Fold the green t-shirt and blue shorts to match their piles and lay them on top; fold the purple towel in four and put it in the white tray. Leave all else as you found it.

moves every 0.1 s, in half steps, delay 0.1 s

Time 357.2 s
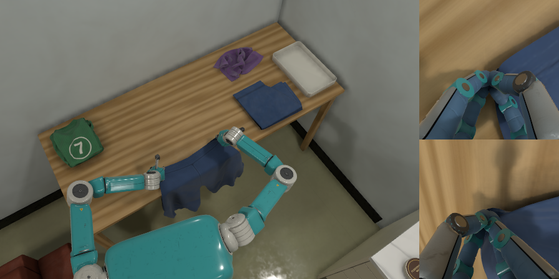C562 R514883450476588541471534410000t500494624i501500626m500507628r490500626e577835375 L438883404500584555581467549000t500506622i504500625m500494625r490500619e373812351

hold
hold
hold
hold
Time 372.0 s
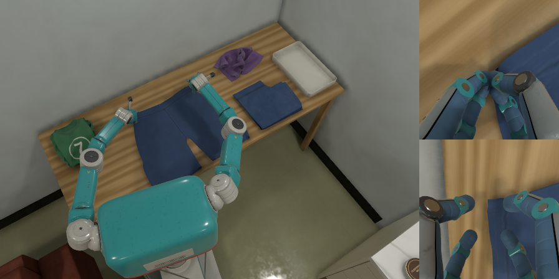C562 R481866527485579560471555421043t500471623i528500623m500528623r472500623e527831434 L398887488500584555580467550000t500506622i503500625m500494625r490500619e374825392

R494486456491500500500
R492484444489500500500
R492484435489500500500
R488484429487498499500
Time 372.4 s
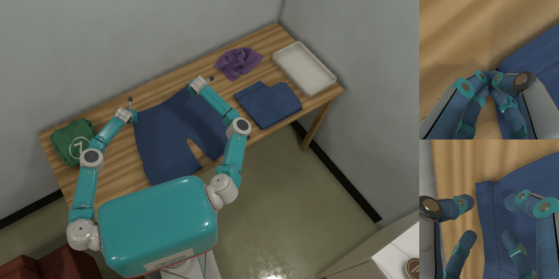C562 R480864516486583555471549418044t500471623i529500623m500528623r471500623e532831432 L398887488500584555580467550000t500506622i503500625m500494625r490500619e374825392

R485484421485498500500
R484484414483500499500
R484484409483500499500
R483484407483498499500
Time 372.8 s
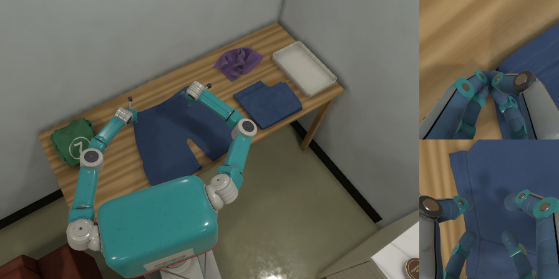C562 R477861499486588545472540413044t500471623i529500623m500528623r471500623e538831431 L398887488500584555580467550000t500506622i503500625m500494625r490500619e374825392

R479488405483498499500
R478490407483500499500
R476492408481500498500
R475492410481498498500
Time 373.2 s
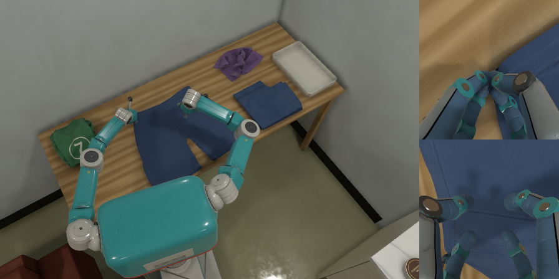C562 R472860478487593534473529408044t500471623i529500623m500528623r471500623e541830430 L398887488500584555580467550000t500506622i503500625m500494625r490500619e374825392

R475494410483498499500
R475496410483498499500
R471498408486500498500e490486507
R467498406488500497500e487474510
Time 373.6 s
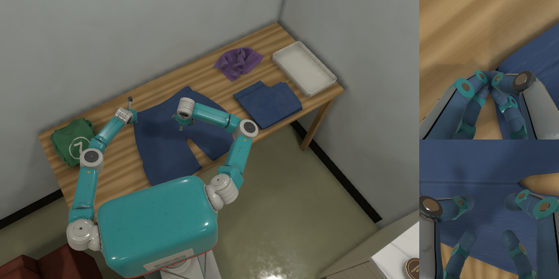C562 R466859458487597521474518405044t500471623i529500623m500528623r471500623e539831430 L398887488500584555580467550000t500506622i503500625m500494625r490500619e374825392

R467500408490500498500e484470511
R466504406489498500500e471482511
R463508407487498499500e464488512
R461510406488500497500e452490514
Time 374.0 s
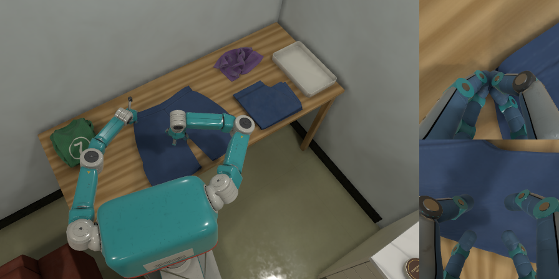C562 R459861438489598514475511404044t500471623i529500623m500528623r471500623e535826432 L398887488500584555580467550000t500506622i503500625m500494625r490500619e374825392

R458512407490500498500e446500513
R460516408490500498500
R462518408489498500500
R463518411489498500500e440498506
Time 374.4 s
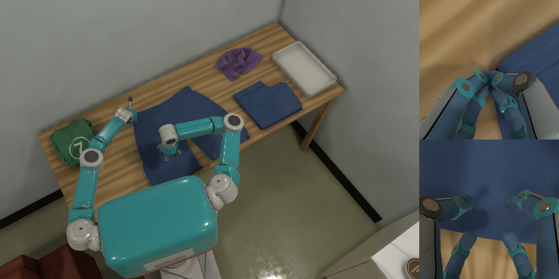C562 R451864418491599506475504403044t500471623i529500623m500528623r471500623e524826435 L398887488500584555580467550000t500506622i503500625m500494625r490500619e374825392

R465520416490500498500e438494505
R467522422490500498500e439512499
R473522429490500498500e445524495
R479522438492500499500
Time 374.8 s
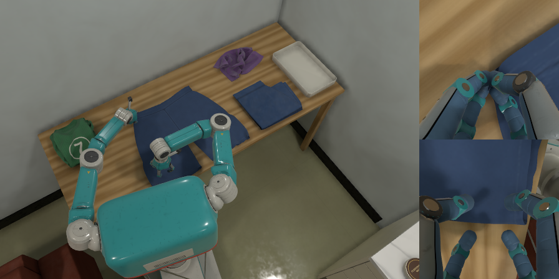C562 R443869401493600499475497403044t500471623i529500623m500528623r471500623e511827436 L397887488500584555580467550000t500506622i503500625m500494625r490500619e374825392

R484526449
R487528457
R491528465
R493528473
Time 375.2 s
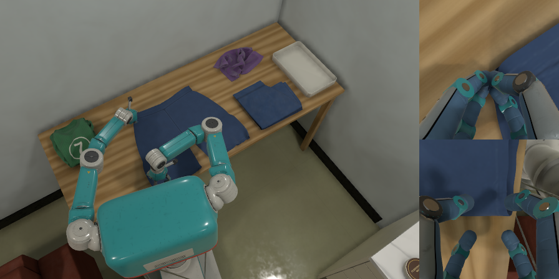C562 R440875390493600496475494403044t500471623i529500623m500528623r471500623e502832434 L398887488500584555580467550000t500506622i503500625m500494625r490500619e374825392

R496524480
R498516486
R500506491
R500500496
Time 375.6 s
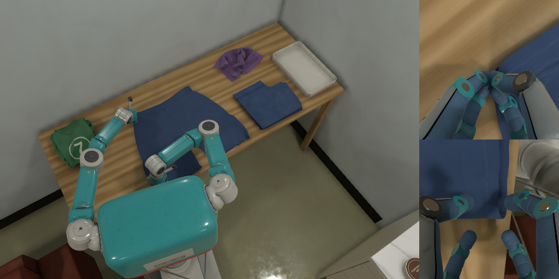C562 R439880387493600496475494403044t500471623i529500623m500528623r471500623e499836433 L398887488500584555580467550000t500506622i503500625m500494625r490500619e374825392

hold
hold
R500502500
R499508497
R497516497501500498500
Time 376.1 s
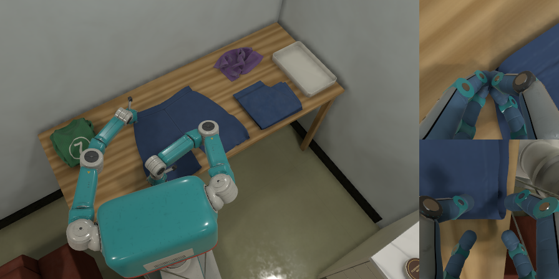C562 R439881387493600496475494403044t500471623i529500623m500528623r471500623e498837432 L398887488500584555580467550000t500506622i503500625m500494625r490500619e374825392

R496520494
R495522496501500498500
R496524494
R496524494503500499500
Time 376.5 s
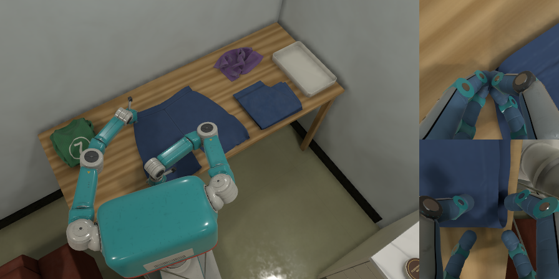C562 R438886386495600496475495403044t500471623i529500623m500528623r471500623e497839431 L398887488500584555580467550000t500506622i503500625m500494625r490500619e374825392

R495522496
R497518497501500498500
R499512497
hold
